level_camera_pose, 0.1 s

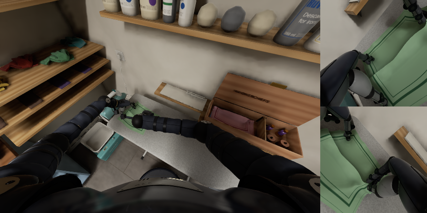R -99 679 360, 0 100 0, 22 0 98, 0, tips 15 36 125, 25 49 125, 6 50 126, -10 43 56, -22 42 51. L -249 706 461, 0 100 0, -75 0 -66, 96, tips 15 11 123, 24 -103 125, 6 -102 126, -10 -40 66, -22 -39 59. Base. Head 0 54. Camera 1603, 0 81 58, 100 0 0
R475670340500600500522500598000t500500500i500500500m500500500r500500500l500500500 L438676365500600500425500434096t500500500i500500500m500500500r500500500l500500500 B500500500 E500500

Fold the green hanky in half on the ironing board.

Rt502515495i498493497m499493496 L438675365500600500425500434077t500489502i500511500m500510500
